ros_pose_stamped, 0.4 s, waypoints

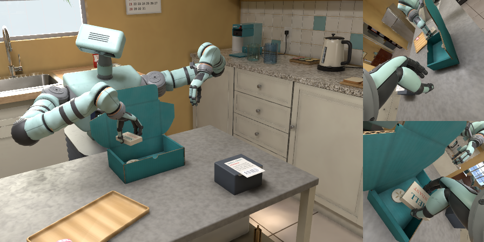R 492 -66 137, -1 -1 -100, -24 97 -1, 50, tips 13 8 104, 18 70 105, 4 71 105. L 458 244 206, 0 0 -100, -51 86 0, 26, tips 13 -20 104, 18 -58 105, 3 -58 105. Base. Camera 1550 -487 605, -80 49 -34, 53 85 -3
right_pose: {position: {x: 0.4916, y: -0.0659, z: 0.1372}, orientation: {x: 0.122, y: -0.992, z: 0.003, w: 0.003}}
right_gripper: {position: 0.0501}
right_thumb: {thumb_x: 0.0128, thumb_y: 0.0082, thumb_z: 0.1045}
right_index: {index_x: 0.0180, index_y: 0.0704, index_z: 0.1053}
right_middle: {middle_x: 0.0038, middle_y: 0.0713, middle_z: 0.1049}
left_pose: {position: {x: 0.4583, y: 0.2438, z: 0.2060}, orientation: {x: 0.262, y: -0.965, z: 0.001, w: 0.001}}
left_gripper: {position: 0.0260}
left_thumb: {thumb_x: 0.0130, thumb_y: -0.0198, thumb_z: 0.1043}
left_index: {index_x: 0.0175, index_y: -0.0583, index_z: 0.1054}
left_middle: {middle_x: 0.0034, middle_y: -0.0584, middle_z: 0.1054}
base: {forward: 0.0000, left: 0.0000, turn_left: 0.000}

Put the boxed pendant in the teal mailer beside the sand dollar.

right_pose: {position: {x: 0.4854, y: 0.0293, z: 0.1148}, orientation: {x: 0.150, y: -0.989, z: 0.001, w: 0.001}}
right_gripper: {position: 0.0352}
right_thumb: {thumb_x: 0.0148, thumb_y: 0.0252, thumb_z: 0.1025}
right_index: {index_x: 0.0176, index_y: 0.0596, index_z: 0.1045}
right_middle: {middle_x: 0.0029, middle_y: 0.0644, middle_z: 0.1039}
left_pose: {position: {x: 0.4583, y: 0.2444, z: 0.2059}, orientation: {x: 0.262, y: -0.965, z: 0.002, w: 0.001}}
left_thumb: {thumb_x: 0.0132, thumb_y: -0.0195, thumb_z: 0.1044}
left_index: {index_x: 0.0173, index_y: -0.0586, index_z: 0.1054}
left_middle: {middle_x: 0.0034, middle_y: -0.0584, middle_z: 0.1055}
base: {forward: 0.0002, left: -0.0002, turn_left: 0.000}
